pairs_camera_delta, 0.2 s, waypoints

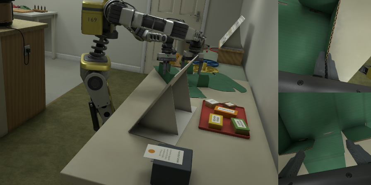R 303 -122 1658, -11 93 35, 98 5 18, 96. L 164 -124 1748, -6 99 16, -98 -3 -20, 2. Base. Camera 542, 10 -93 -36

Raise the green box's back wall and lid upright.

R: position x=+46 y=-7 z=+5 rotation rx=+0.1 ry=-0.1 rz=-1.1 | L: position x=+0 y=+1 z=+0 rotation rx=+0.0 ry=+0.3 rz=+0.4 grip=-2 | base forward=+0 left=+0 turn_left=+0.0
